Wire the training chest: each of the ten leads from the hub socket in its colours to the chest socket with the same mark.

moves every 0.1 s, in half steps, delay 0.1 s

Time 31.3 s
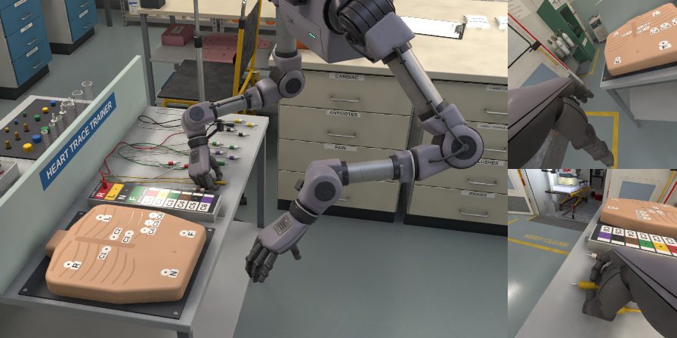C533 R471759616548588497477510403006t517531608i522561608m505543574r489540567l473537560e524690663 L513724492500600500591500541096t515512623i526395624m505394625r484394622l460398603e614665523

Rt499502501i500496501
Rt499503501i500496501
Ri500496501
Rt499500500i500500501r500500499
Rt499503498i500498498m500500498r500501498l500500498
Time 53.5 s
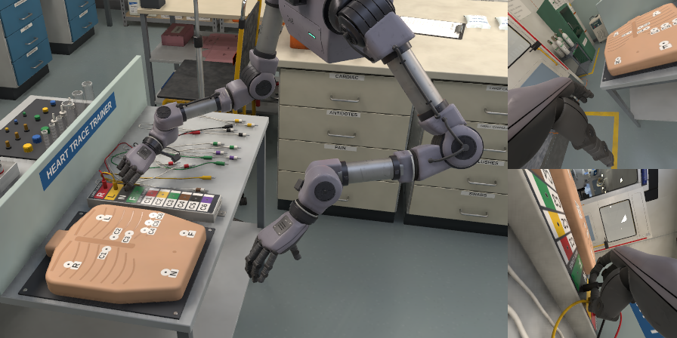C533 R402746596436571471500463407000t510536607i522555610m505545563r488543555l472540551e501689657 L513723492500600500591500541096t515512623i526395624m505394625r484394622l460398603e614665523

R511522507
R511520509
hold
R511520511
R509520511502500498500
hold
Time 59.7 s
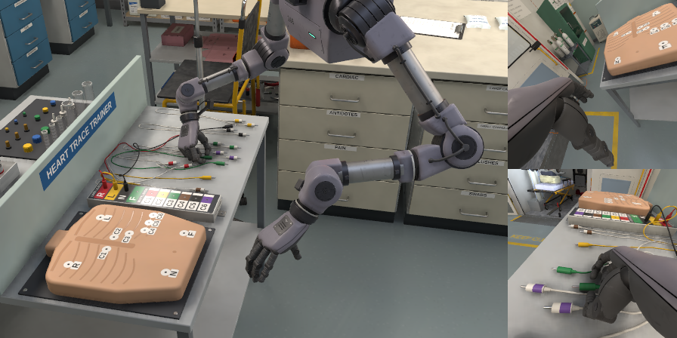C533 R457759653547588491463510407011t515528608i523565610m505544575r489540567l473538560e512681698 L513723492500600500591500541096t515512623i526395624m505394625r484394622l460398603e614665523

Ri499495500
Rt500502500i500495500
Ri500495500
Rt500502500i500495500
Rt500500499i500498499r500500499
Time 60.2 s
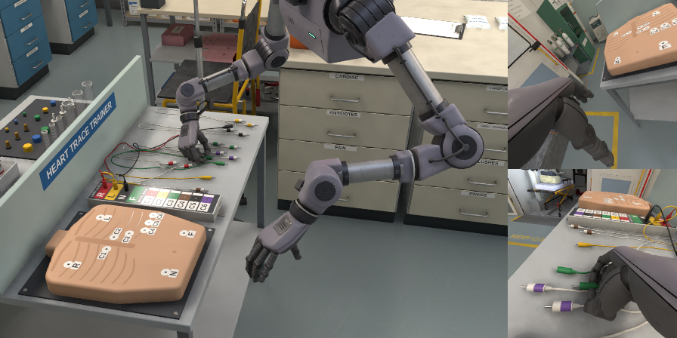C533 R457759653547588491463510407003t516533608i522557610m505544575r489540567l473538560e512681698 L513723492500600500591500541096t515512623i526395624m505394625r484394622l460398603e614665523

Rt501504498i500495497m500500498r500501498l500500498
Rt501508497i500493496m500500497r500500497
Rt501509497i499492496m500500497r500500497l500500497
Rm500500497r500500497
Rm500500497r500500497l500500498
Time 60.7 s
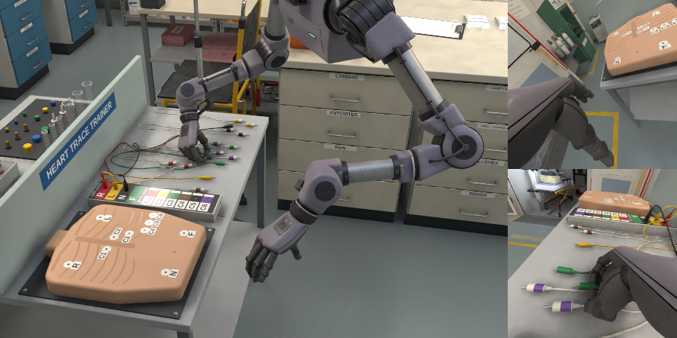C533 R457759653547588491463510407001t515533608i522555609m505544572r489540564l473538557e512681698 L513723492500600500591500541096t515512623i526395624m505394625r484394622l460398603e614665523

Rm500500497r500500497l500500498
Rt501508497m500500497r500500497l500500498
Rt501505498i500496498m500500497r500501497l500500498
Rt501506498i500495498m500500497r500501497l500501498
Rt501507497i500494497m500500497l500501498
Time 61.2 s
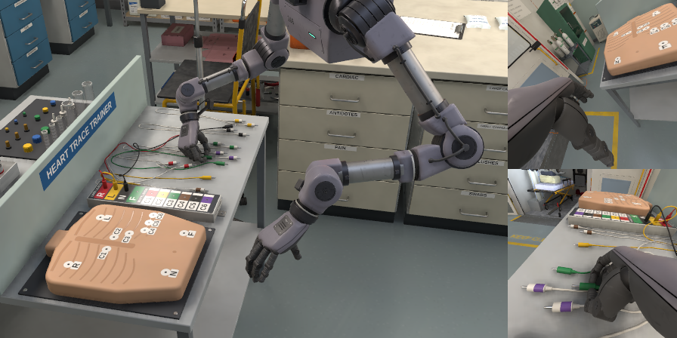C533 R457759653547588491463510407001t515533608i522555609m505544567r489540559l473538554e512681698 L513723492500600500591500541096t515512623i526395624m505394625r484394622l460398603e614665523

Rm500500497r500501498l500501498
Rt501508497i499493496m500501498
Rt501509497m500501498r500501499l500501499
R500500500t501511495i499490494m500501499r500501500
R500494500t502514494i499488493l500501499
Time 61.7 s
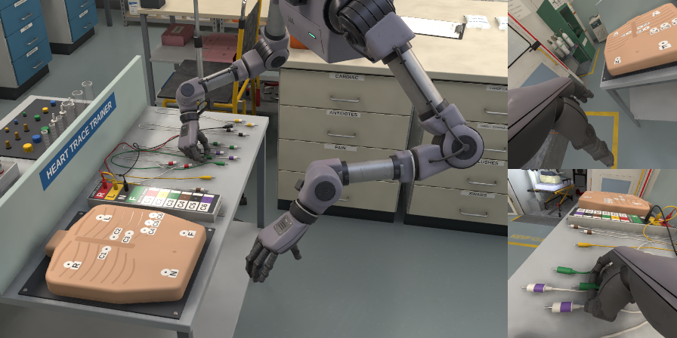C533 R457759653547588491463510407001t515533608i522555609m505545563r488542556l472539552e512681698 L513724492500600500591500541096t515512623i526395624m505394625r484394622l460398603e614665523

R500486500i499487492
R500476500t502510496i499491495
R500470500t502507497i499494497r500501499
R500472500
R500478500
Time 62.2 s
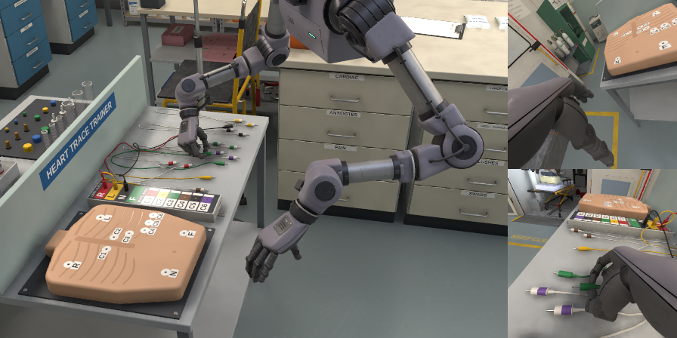C533 R457754653547588491463510407001t514534609i522554610m505545563r488543556l472540551e513680701 L513723492500600500591500541096t515512623i526395624m505394625r484394622l460398603e614665523

hold
hold
hold
R496492494500498504500
R489482487499498508500
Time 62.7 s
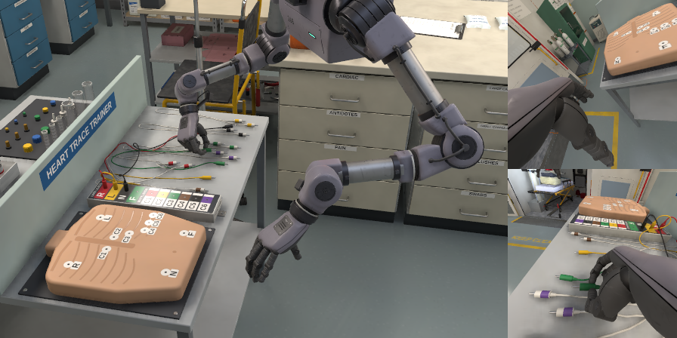C533 R457751653547588491463510407001t514534609i522554610m505545563r488544555l472540551e513678703 L513723492500600500591500541096t515512623i526395624m505394625r484394622l460398603e614665523

R480468473499496516500
R471458462497494522500
R463450448496492530500
R456448443496490534500
R454454441496490536500
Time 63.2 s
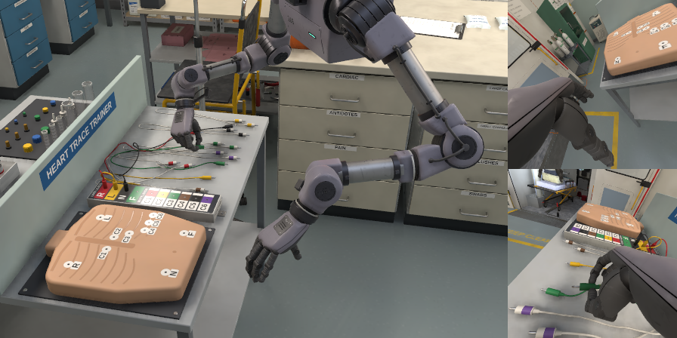C533 R450743645532594491467503406001t514534609i522554610m505545563r488544555l472540551e514679701 L513724492500600500591500541096t515512623i526395624m505394625r484394622l460398603e614665523

R454464439494490536500
R456476439494490536500
R456484441494490536500
R456486439496490536500
R456490441496492536500t502508497
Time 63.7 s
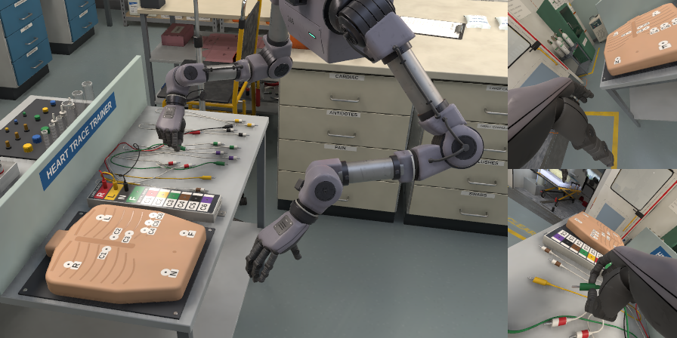C533 R437734629501599489477489403001t514534609i522554610m505545563r488544555l472540551e515686687 L513723492500600500591500541096t515512623i526395624m505394625r484394622l460398603e614665523

R456490441494492536500t502507497
R456492443494490536500
R456492443496490536500
R454494441496490536500
R454496441496490536500
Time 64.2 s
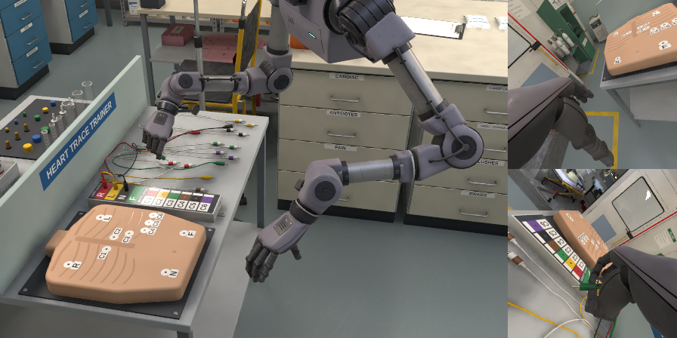C533 R424732613470594483491480402001t514533609i522554610m505545563r488544555l472540551e515690669 L513723492500600500591500541096t515512623i526395624m505394625r484394622l460398603e614665523

R456498441494490536500
R456502441494492538500
R458508443496492536500t502508496i500493495
R465524454498492528500t502510496i499491495
R476538470497494520500t502511495i499490494
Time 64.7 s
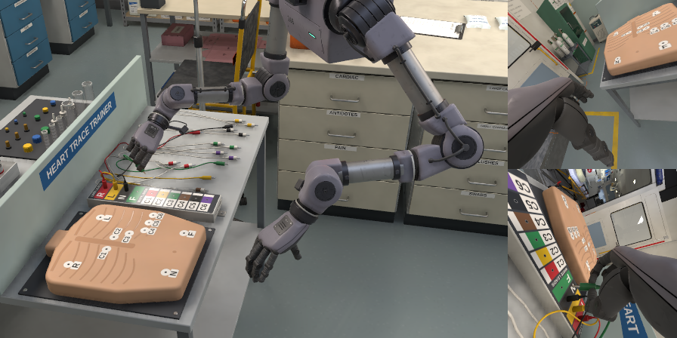C533 R411731597443579477506476403001t514533609i522554610m505545563r488544555l472540551e511690656 L513723492500600500591500541096t515512623i526395624m505394625r484394622l460398603e614665523

R489540489t502513494i499489493
R498530496t503514493i499488492
R500514500t503512494i499489493
R500506500t503508497i500493496
Rt503506497i500494496
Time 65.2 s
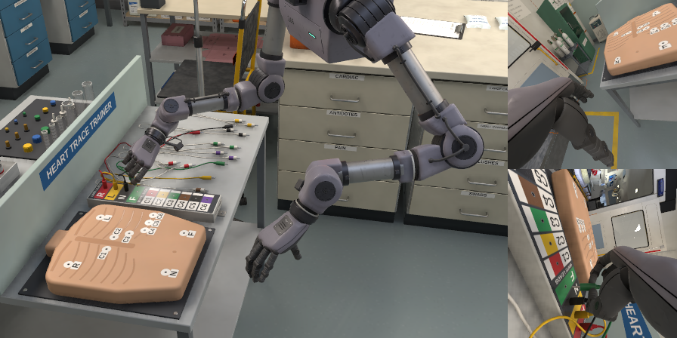C533 R408739593437573474511475404001t513534608i522554609m505545563r488544555l472540551e508689653 L513723492500600500591500541096t515512623i526395624m505394625r484394622l460398603e614665523

Ri500494497
Rt502507497
hold
hold
R500506502494500498500
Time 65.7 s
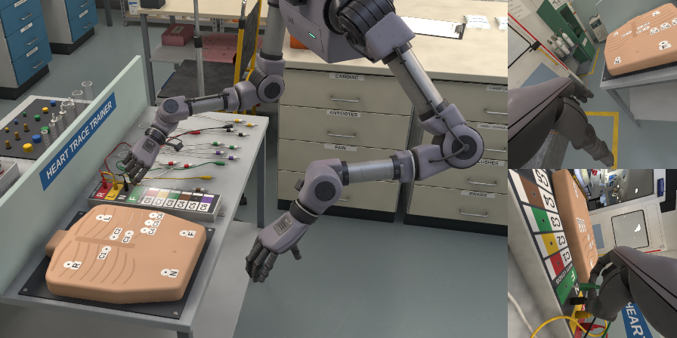C533 R408739593437573474511475404001t514533609i522554610m505545563r488544555l472540551e508689654 L513723492500600500591500541096t515512623i526395624m505394625r484394622l460398603e614665523

R500514502488500497500
R498514500
R496512496
R494510494
R496508496
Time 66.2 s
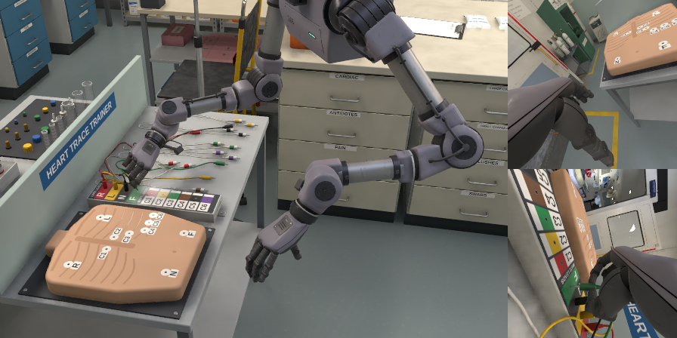C533 R407742593438572470511470405001t514533609i522554610m505545563r488544555l472540551e506689655 L513723492500600500591500541096t515512623i526395624m505394625r484394622l460398603e614665523

R502504500
R510502501
R514502505
R514502505
R514502505t502508497i499492496
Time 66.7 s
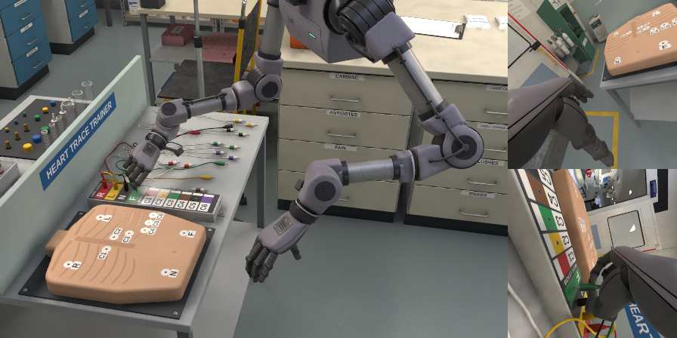C533 R408742593437572470511470405001t514534609i522554610m505545563r488544555l472540551e506689655 L513723492500600500591500541096t515512623i526395624m505394625r484394622l460398603e614665523

R514504505t503510496i499491495
Rt503511495i499490494
hold
Rt504512495i499489494
Rt504513494i499488493
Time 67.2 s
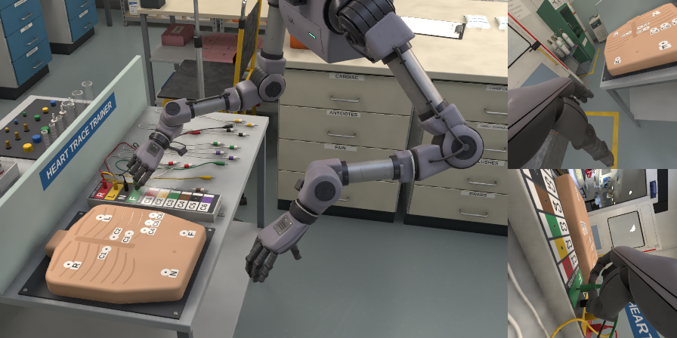C533 R410743594437572470511470405001t513533609i522554610m505545563r488544555l472540551e509690656 L513723492500600500591500541096t515512623i526395624m505394625r484394622l460398603e614665523

Rt505518491i499485490r500499501
R504506502t506526484i498478482m500500501l500500501
R504510502498500498500t507528482i498475479
R504516504496500498500t508528482
R502520506496500498500m500500499
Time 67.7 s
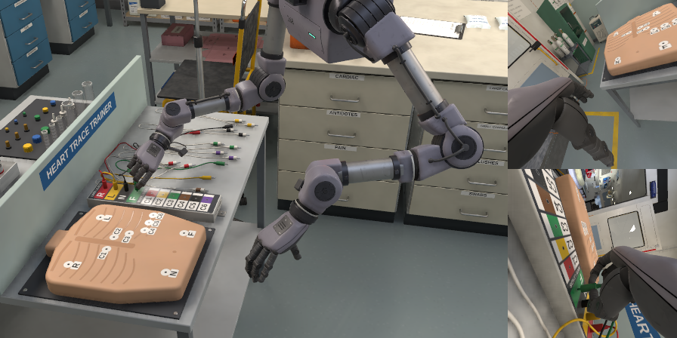C533 R411744593438572470511469405000t511535608i522554610m505545563r488543556l472540551e508690657 L513723492500600500591500541096t515512623i526395624m505394625r484394622l460398603e614665523

R503524510494500496500t510527482l500500499
R503526514494500496500
R505524512
R505522510500500498500
R507522510
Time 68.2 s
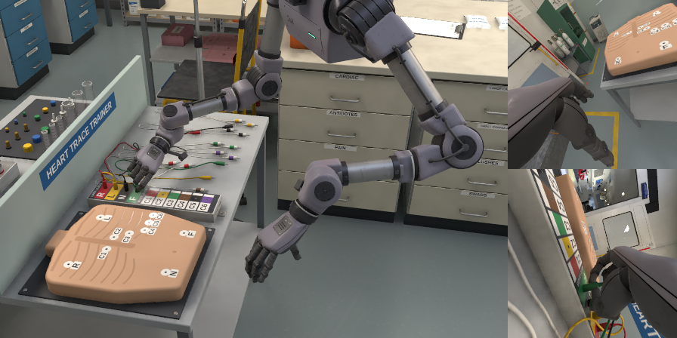C533 R410746594439571465510464407000t509538607i522555610m505545563r488543556l472540551e506689659 L513723491500600500591500541096t515512623i526395624m505394625r484394622l460398603e614665523

R511522509
hold
R513520511
R511520513
hold
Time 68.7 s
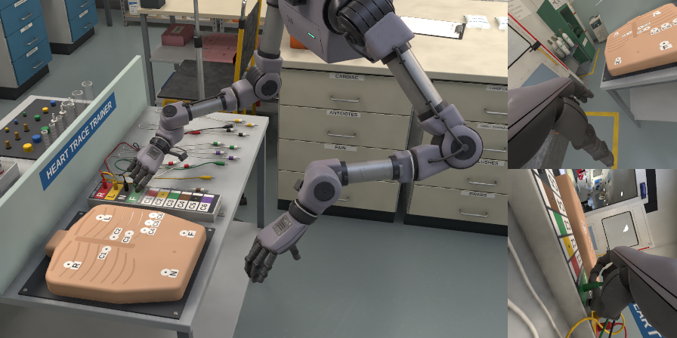C533 R410746594439571465510463408000t508539607i522555610m505545563r488543556l472540551e506689659 L513723491500600500591500541096t515512623i526395624m505394625r484394622l460398603e614665523

R509520511
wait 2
R507514508
R504510504
R506512506502500500500
R507516508500500500500
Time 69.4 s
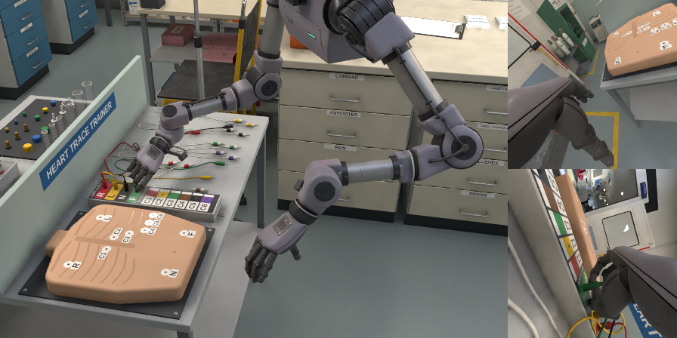C533 R410746594439572465510463408000t508539607i522556610m505545563r488543556l472540551e506689659 L513723492500600500591500541096t515512623i526395624m505394625r484394622l460398603e614665523

R507520512498500498500
R507524514
R507526512
R509526511t511523485i498472478
R511526509
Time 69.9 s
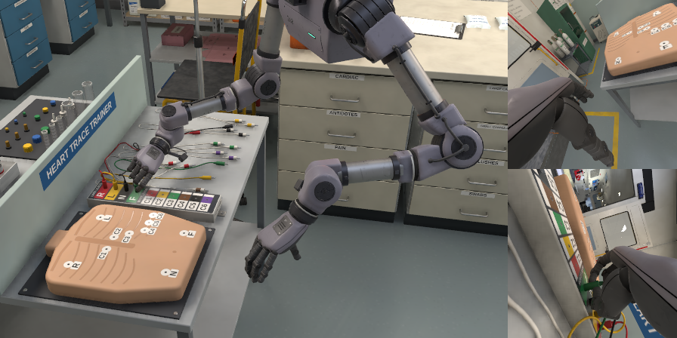C533 R410747594439571464509461408000t508540606i522556610m505545563r488543556l472540551e505689660 L513723491500600500591500541096t515512623i526395624m505394625r484394622l460398603e614665523

R513528509502498500500
R515528511
R515526513
R513526515504500498500
hold
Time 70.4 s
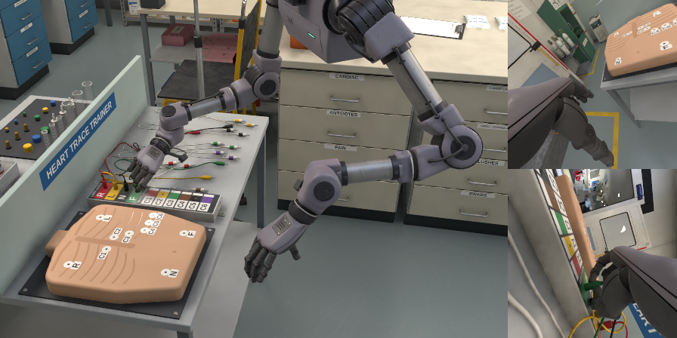C533 R410747594439570463510460409000t508541606i522556610m505545562r488543556l472540551e505689661 L513723491500600500591500541096t515512623i526395624m505394625r484394622l460398603e614665523

hold
hold
R507514508t511518489i498475482r500501499
R502502500t510514493i498478486m500500499l500501500
R500500500t510509496i499482490l500501499
R500500502t508508496i499485492
